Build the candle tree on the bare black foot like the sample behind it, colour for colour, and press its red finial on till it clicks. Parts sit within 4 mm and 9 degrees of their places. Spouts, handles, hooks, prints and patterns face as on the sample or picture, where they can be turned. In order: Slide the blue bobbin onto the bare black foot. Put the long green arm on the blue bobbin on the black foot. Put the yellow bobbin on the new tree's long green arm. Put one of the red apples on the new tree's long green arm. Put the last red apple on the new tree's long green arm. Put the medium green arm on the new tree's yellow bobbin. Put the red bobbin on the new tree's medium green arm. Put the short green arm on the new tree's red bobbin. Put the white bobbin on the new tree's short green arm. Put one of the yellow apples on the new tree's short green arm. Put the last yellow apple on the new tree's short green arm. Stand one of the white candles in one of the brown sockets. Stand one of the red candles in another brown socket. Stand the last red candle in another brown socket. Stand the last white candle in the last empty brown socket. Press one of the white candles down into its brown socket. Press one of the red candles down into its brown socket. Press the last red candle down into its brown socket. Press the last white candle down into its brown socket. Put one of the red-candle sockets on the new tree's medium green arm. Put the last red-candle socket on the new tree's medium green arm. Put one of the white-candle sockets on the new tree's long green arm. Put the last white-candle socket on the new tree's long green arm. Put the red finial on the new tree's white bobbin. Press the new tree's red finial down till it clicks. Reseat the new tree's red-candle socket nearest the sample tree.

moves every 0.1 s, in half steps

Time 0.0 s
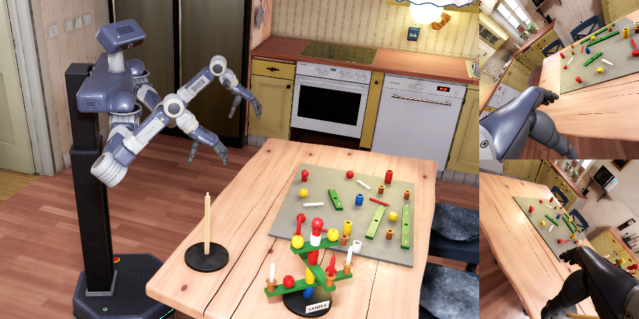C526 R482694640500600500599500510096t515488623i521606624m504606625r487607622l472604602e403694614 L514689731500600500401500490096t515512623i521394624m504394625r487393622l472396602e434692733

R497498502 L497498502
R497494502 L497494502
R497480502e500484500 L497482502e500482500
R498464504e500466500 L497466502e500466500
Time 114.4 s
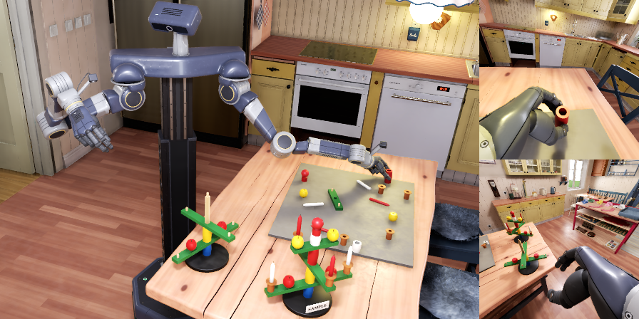C526 R405667610556582515527500404046t515516625i523577626m506578626r490540566l479539559e337682673 L670746721569572489484500401023t515472624i524434625m506433625r490460559l479460554e553705698

L478458483500512500500l500499498
L453464465500524500500t501488497
L433472452500534500500r500499499l500499499
L427472449500538500500
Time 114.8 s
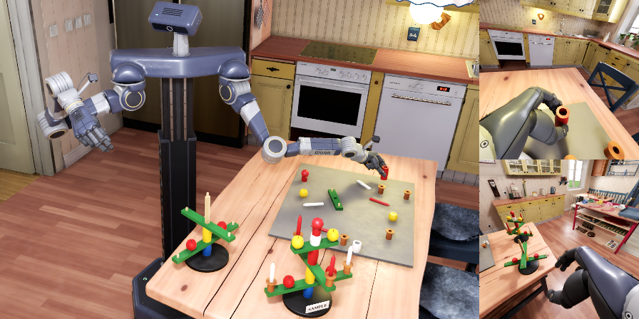C526 R405667610555582515527500404046t515516625i523577626m506578626r490540566l479539559e337682673 L661739713566572477468500405024t515472624i524434625m506433625r490459557l478459552e541707689

L428472450503538501500t502486496i499507498m499507497r499499499
L429474449503538501500t502484496i499508498m499508497r499499499
L431476448500538500500t502482495i499509497m500509497
L433476447498538501500r500499499
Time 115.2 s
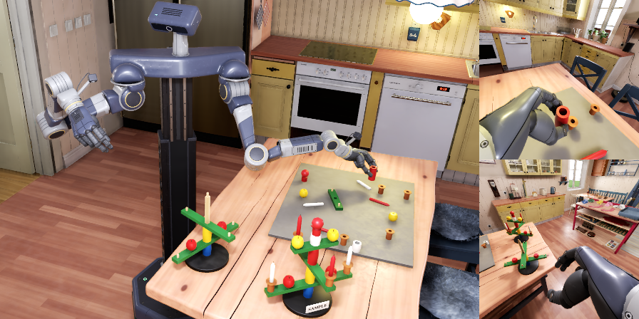C526 R404667610556582515527500404046t515516625i523577626m506578626r490540566l479539559e337682673 L645733701557572460442501418023t515472624i524434625m506434625r490458556l478458551e525714685

L432476446501540502500
L431474444501540502500
L432474446500538500500
L432476446501538502500
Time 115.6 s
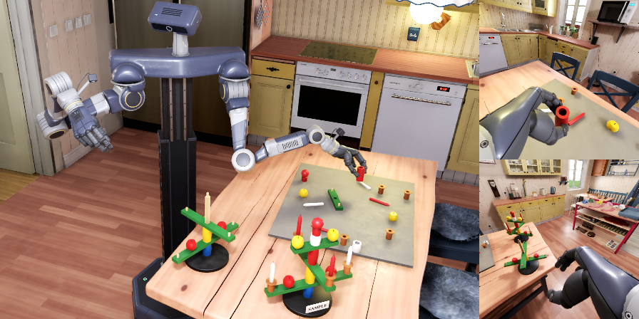C526 R404667610556582515527500404046t515516625i523577626m506578626r490540566l479539559e337682673 L629727688543572446421501438023t515472624i524434625m507433625r490457556l478458551e514721689

L432478446499540503500
L432478446499540503500
L432476446501538502500
L433476445501538502500e481506507
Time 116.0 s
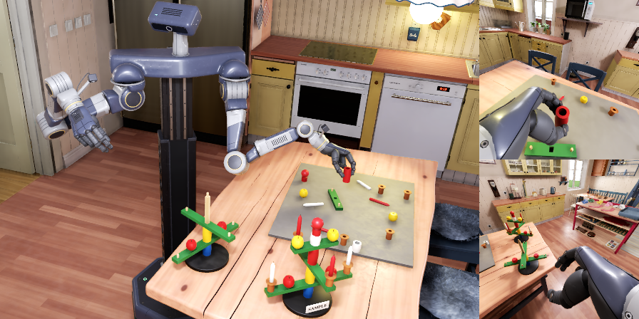C526 R404667610556582515527500404046t515516625i523577626m506578626r490540566l479539559e337682673 L613722675526573436407501464023t515472624i524434625m507433625r490457556l478458551e508725693

L432476443498540501500e486504504
L432476443498540501500e489504505
L433476445501538502500
L433476445501538502500
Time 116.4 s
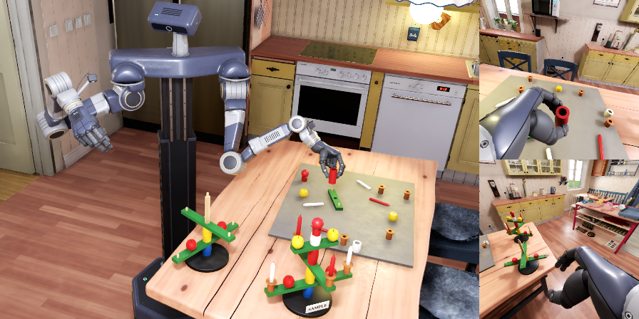C526 R404667609556582515527500404046t515516625i523577626m506578626r490540566l479539559e337682673 L597716662506573432400501493023t515472624i524434625m507433625r490457556l478458551e505726694

L434476446500538500500t502484496i498508498m499508497
L433476445500538500500t502482495m499509497
L433474445500538500500
L433474445500538500500t501488497i499506499m500507498
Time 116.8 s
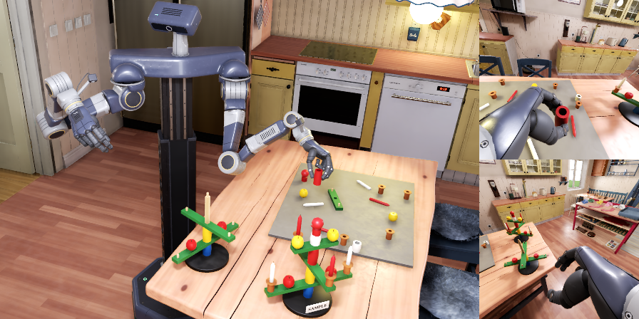C526 R404667610556582515527500404046t515516625i523577626m506578626r490540566l479539559e337682673 L581711649486573433402502522023t516472624i523434625m506433625r490457556l478458551e504725693

L434474442501538502500
L434474442499538503500
L432474443498538501500e495480473
L432476443500538500500i499507498m500507497
